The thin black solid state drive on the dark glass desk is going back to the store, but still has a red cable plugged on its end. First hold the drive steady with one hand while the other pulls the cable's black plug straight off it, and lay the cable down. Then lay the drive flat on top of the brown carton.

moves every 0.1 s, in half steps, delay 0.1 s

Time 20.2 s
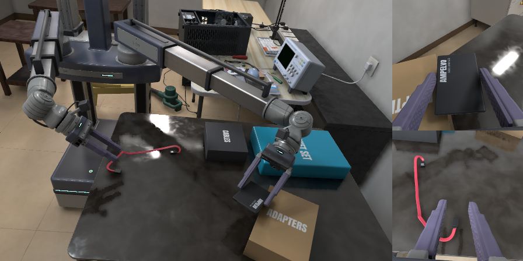C537 R455649406578562499499500400034e397610430 L552643367447551432421500562069e568610427

L587512455507470495500
L559518467511478494500
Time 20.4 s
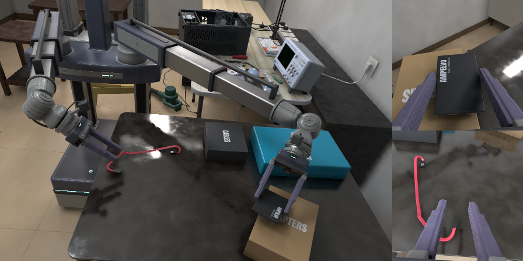C537 R455649406578562499499500400034e397610430 L563644362456552427414500551069e572610425

L534522480512486492500
L512518492511494494500
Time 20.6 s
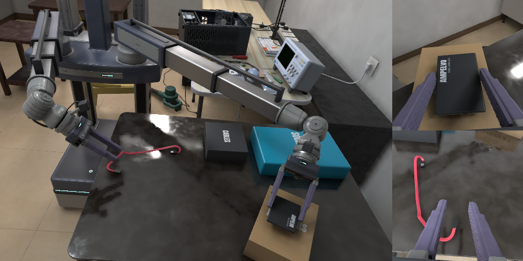C537 R455649406578562499499500400034e397610430 L571646358463556425410500544069e575610422

L503512500508498494500
L499506501506500497500
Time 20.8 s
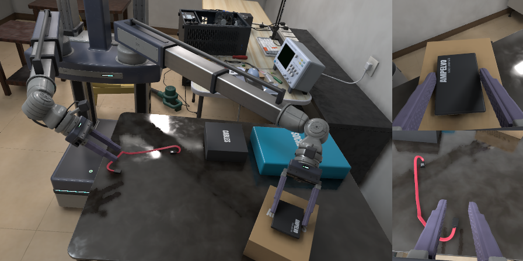C537 R455649406578562499499500400034e397610430 L572648356467560427409500541069e575610420

L497502500504500498500
R499498501
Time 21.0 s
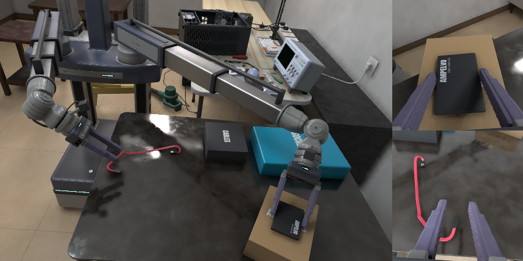C537 R455649406578562499499500400034e397610430 L573649357468562428409500541069e575610419

hold
hold
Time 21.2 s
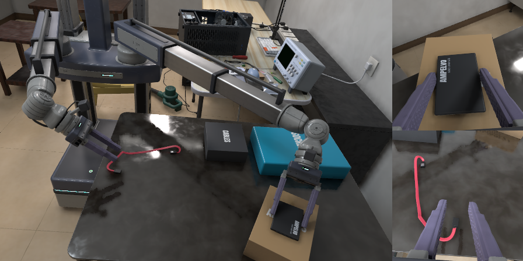C537 R455649406578562499499500400034e397610430 L573649357467562428409500541069e575610419

L499496501500500500500
hold
hold
hold
L497496500500500500511
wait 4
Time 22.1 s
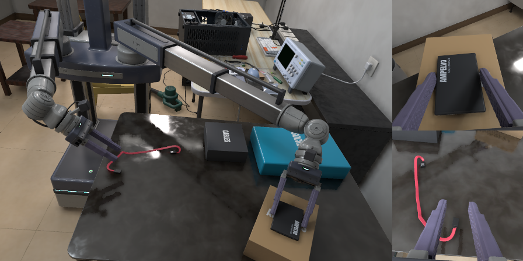C537 R455649406578562499499500400034e397610430 L573649357467562428409500541069e575610419

hold
hold
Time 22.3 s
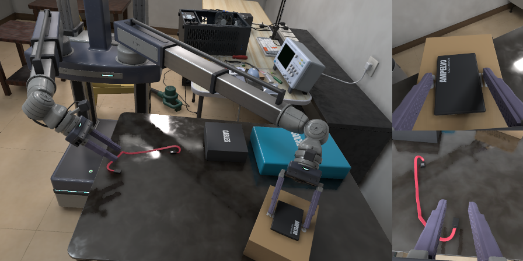C537 R455649406578562499499500400034e397610430 L572649357468562428409500541080e575610419

L499490501497500500500
L500482506492500503500
L501468511485500505500
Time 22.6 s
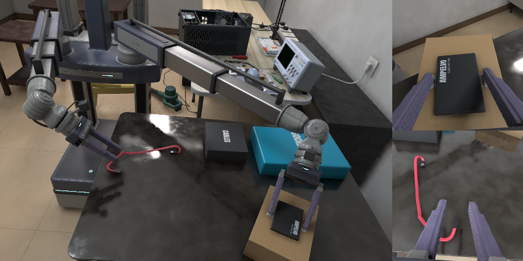C537 R455649406578562499499500400034e397610430 L572649357467561428409500541080e575610419

L499456528479500508500
L496452558478500510500
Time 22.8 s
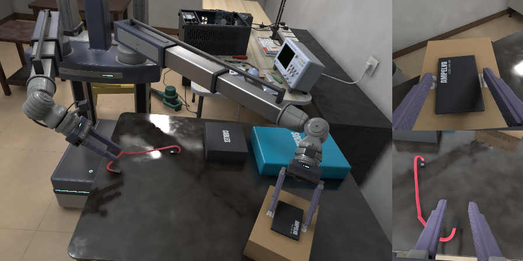C537 R455649406578562499499500400034e397610430 L573646357466557425409500541080e576610422

L490452583479500508500
L488458597482500508500
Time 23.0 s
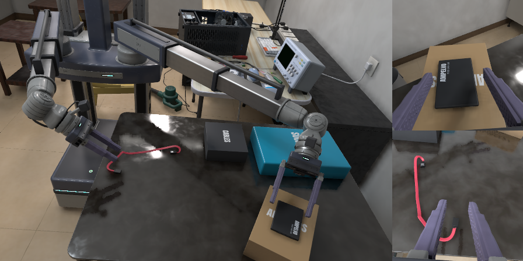C537 R455649406578562499499500400034e397610430 L573642362465550421409500541080e576610429

L486464593486502506500
L490472583489500506500
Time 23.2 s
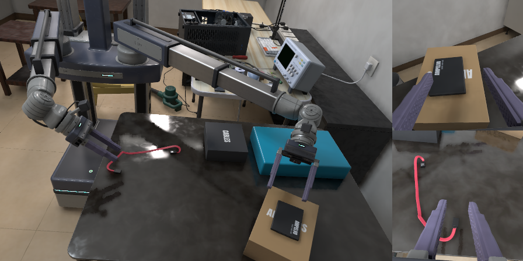C537 R455649406578562499499500400034e397610430 L572638372463544418409501541080e575610439

L490478564492500503500
L492484541494500503500
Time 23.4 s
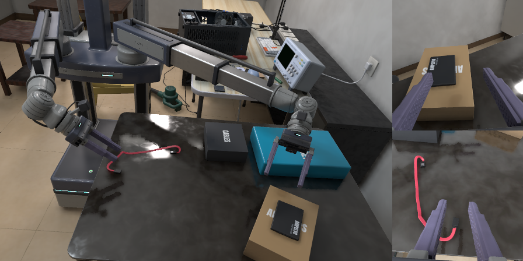C537 R455649406578562499499500400034e397610430 L571636381462540416409500541080e574610449

L497488524
L498494511
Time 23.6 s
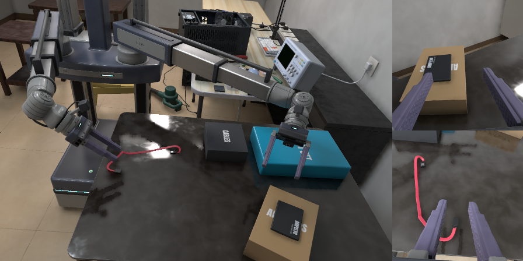C537 R455649406578562499499500400034e397610430 L570634386462538415409500541080e573610453

L497496503
hold
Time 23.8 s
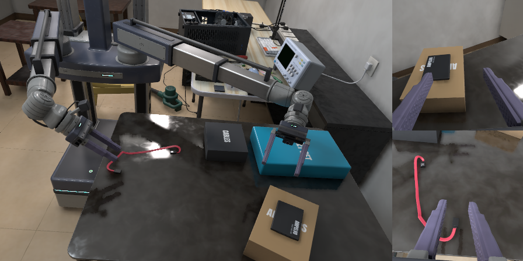C537 R455649406578562499499500400034e397610430 L570634387462537415409500541080e574610455

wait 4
L496496499499500499500
hold
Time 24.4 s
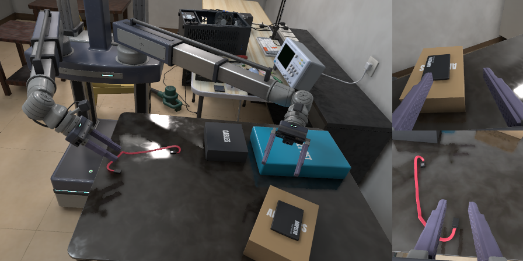C537 R455649406578562499499500400034e397610430 L570634387462537415409500541080e574610455

L497496500
hold
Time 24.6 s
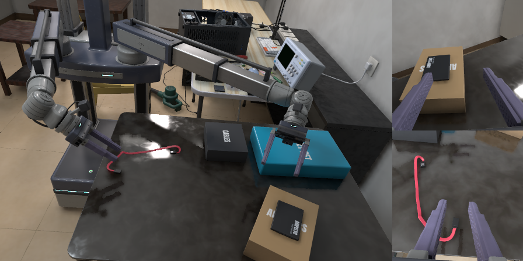C537 R455649406578562499499500400034e397610430 L570634387462537415409501541080e573610455

hold
hold
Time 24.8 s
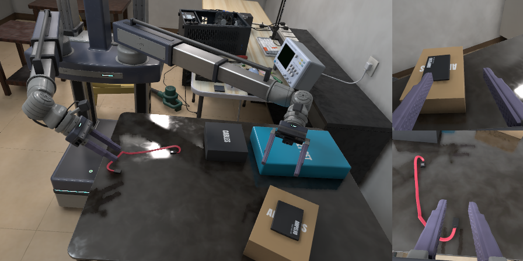C537 R455649406578562499499500400034e397610430 L570634387462537415409501541080e573610455

hold
hold
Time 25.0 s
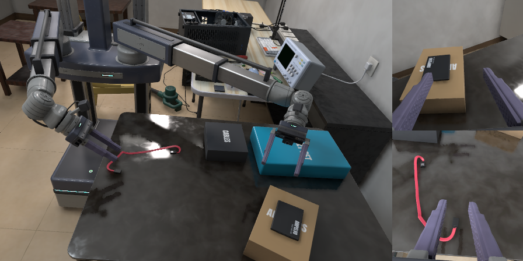C537 R455649406578562499499500400034e397610430 L570634387462537415409501541080e573610455

hold
hold
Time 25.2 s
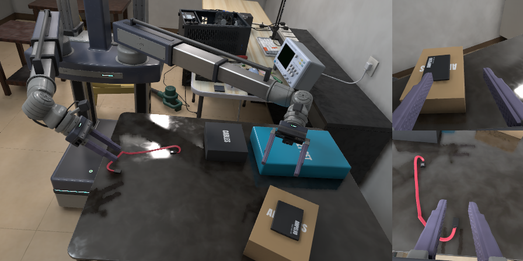C537 R455649406578562499499500400034e397610430 L570634387462537415409501541080e573610455

done
